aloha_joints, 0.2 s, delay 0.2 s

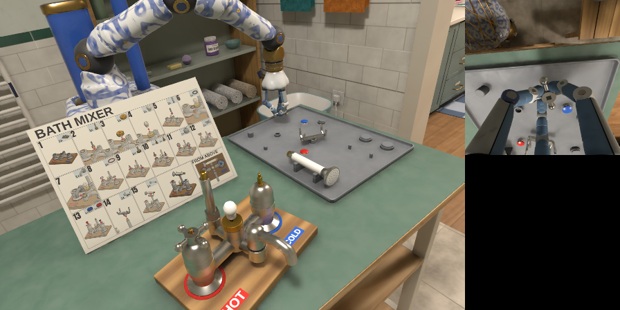R joints -38 62 42 81 -46 55 37, 307 491 52, 0 0 -100, 58 82 0, 15, tips 0 -6 145, 17 9 146, -18 9 146. Torso joints 594. Base. Camera 1069 -164 498, -74 43 -52, 57 81 -13
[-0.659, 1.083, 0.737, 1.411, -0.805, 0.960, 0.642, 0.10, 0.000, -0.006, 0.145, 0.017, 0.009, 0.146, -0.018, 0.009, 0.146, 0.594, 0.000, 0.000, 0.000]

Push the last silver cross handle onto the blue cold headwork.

[-0.541, 1.015, 0.745, 1.503, -0.797, 0.936, 0.568, 0.00, 0.000, 0.001, 0.141, 0.004, 0.003, 0.140, -0.006, 0.003, 0.140, 0.594, 0.000, 0.000, 0.000]
